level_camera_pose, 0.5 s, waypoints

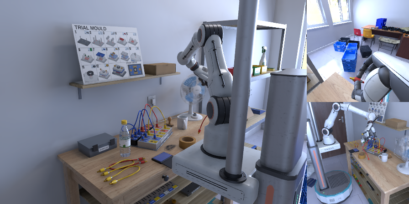R 393 289 1551, 25 83 50, 89 1 -46, 0, tips 24 52 154, 26 80 156, 9 64 89, -14 61 80, -32 59 72. Base. Camera 641, 0 25 97, 100 0 0
R598572638525583550589501454000t500500500i500500500m500500500r500500500l500500500 B500500500

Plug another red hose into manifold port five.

R598572638525583550589502454000t507528484i506472480l501500500
